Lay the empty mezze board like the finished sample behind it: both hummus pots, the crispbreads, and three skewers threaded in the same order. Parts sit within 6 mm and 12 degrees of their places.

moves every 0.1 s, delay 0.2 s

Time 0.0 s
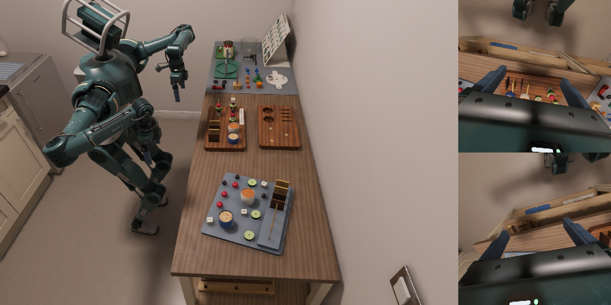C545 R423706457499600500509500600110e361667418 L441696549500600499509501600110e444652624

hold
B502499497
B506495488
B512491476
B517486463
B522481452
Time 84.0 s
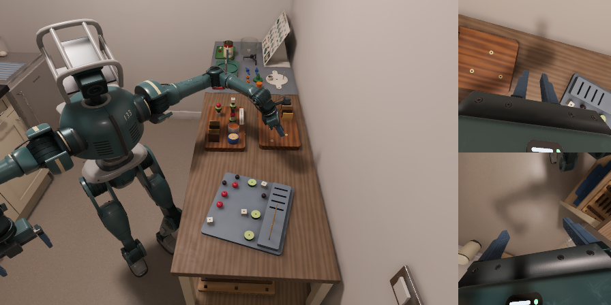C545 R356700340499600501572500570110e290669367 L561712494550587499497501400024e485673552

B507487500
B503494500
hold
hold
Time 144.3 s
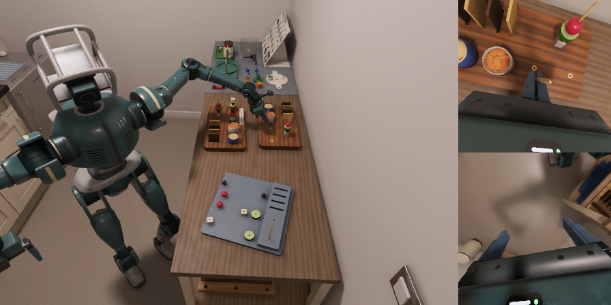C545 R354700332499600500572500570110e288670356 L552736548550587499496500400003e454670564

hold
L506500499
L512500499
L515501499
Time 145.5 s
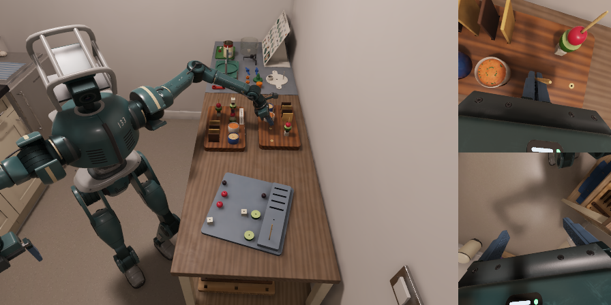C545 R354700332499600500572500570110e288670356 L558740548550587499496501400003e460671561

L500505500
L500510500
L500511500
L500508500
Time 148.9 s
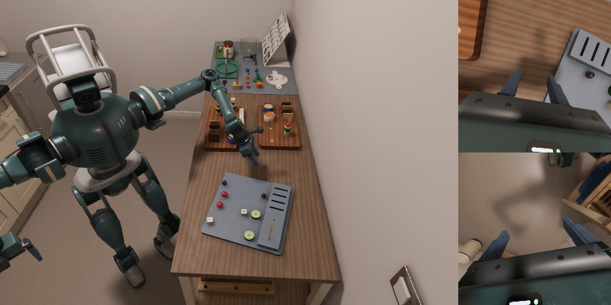C545 R354700332499600500572500570110e288669356 L534736474550587495489501401052e480675545

L496500446e524506454
L496500445500502499500
L496500445
L496501445500502500500
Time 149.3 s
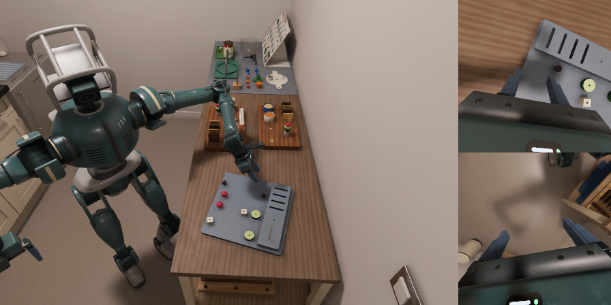C545 R354700332499600500572500570110e288669356 L532736450549587493487500401052e491680527

L497501446
L496503446499502500500
L496507456
L498512472
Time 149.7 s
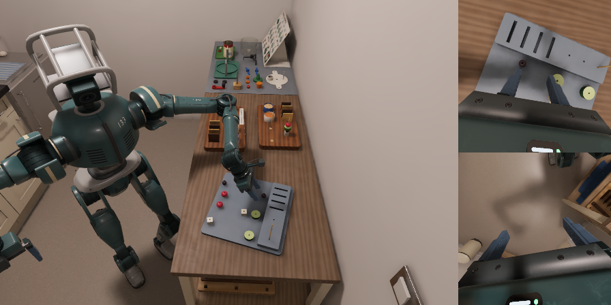C545 R354700332499600500572500570110e288669356 L530737425550587493484500401052e497682504

L499512487
L500506496
hold
hold
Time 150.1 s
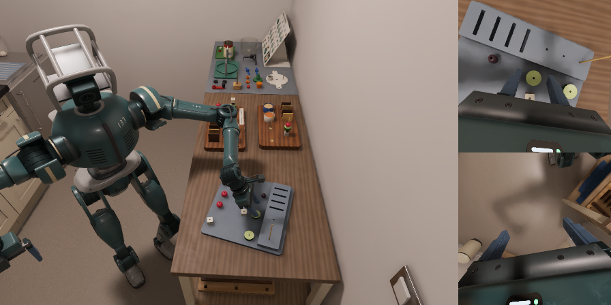C545 R354700332499600500572500570110e288669356 L529741412549586492483500401052e498685491

L500506500
L500512500500500500497
L500515500e500501498
L500514500e500501497
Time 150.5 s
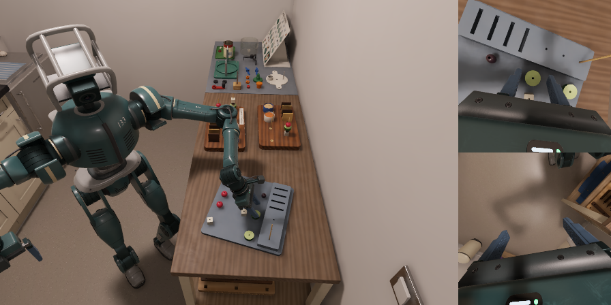C545 R354700332499600500572500570110e288669356 L529742412550586491483500401052e498686491

L500513500500500500497e499505498
L500511500
L500506500
L500502500
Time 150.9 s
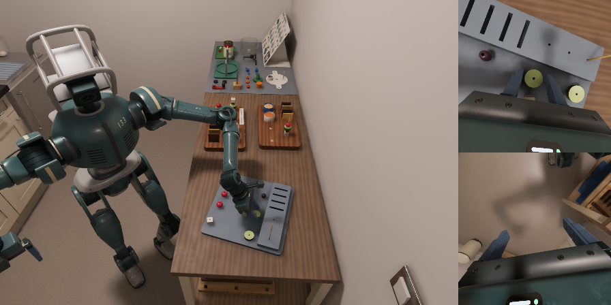C545 R354700332499600501572500570110e288669356 L529747411550586491483500401046e497687490

hold
L500500500500500500497
hold
L500500500500500500497
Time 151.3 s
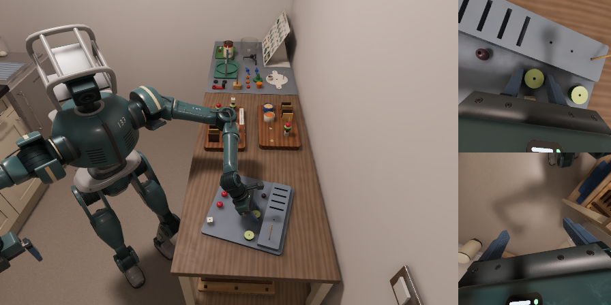C545 R354700332499600500572500570110e288669356 L529750412550586491483500401046e497688490

hold
L500500500500500500497
hold
L500500500500500500497
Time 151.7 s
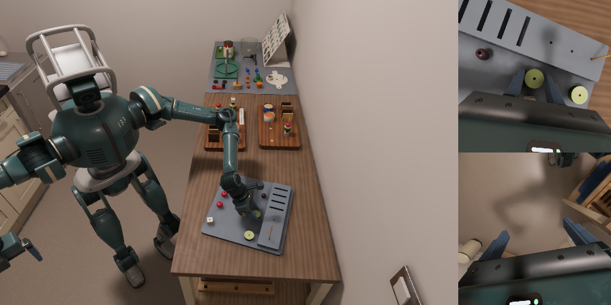C545 R354700332499600500572500570110e288669356 L529750412550586491483500401040e497688490

hold
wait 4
L500490501
L500479504500500500497
L501473513
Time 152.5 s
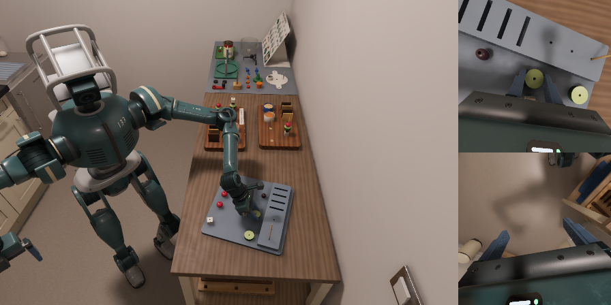C545 R354700332499600500572500570110e288669356 L529750412550586491483500401035e497688490

L503473525
L505476537501499500500
L505479546
L505484550500498500500
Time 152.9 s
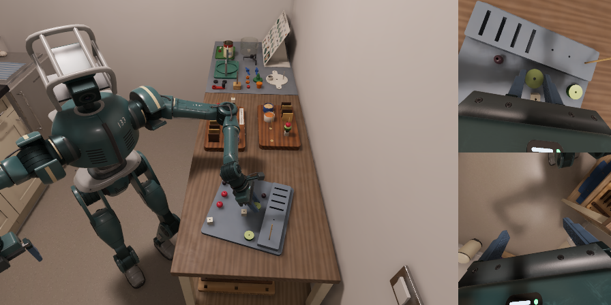C545 R354700332499600501572500570110e288669356 L530740417550586491483500401035e498684497

L505487551
L506490552500498500500
L506491552
L505493551
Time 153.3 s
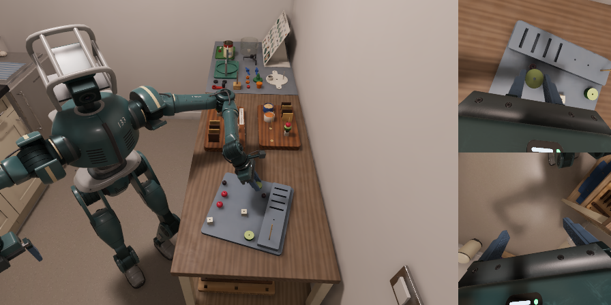C545 R354700332499600501572500570110e288669356 L532732438550586492485500401035e495680517

L505493552500498501500
L506492553
L506492552501498500500
L506493552
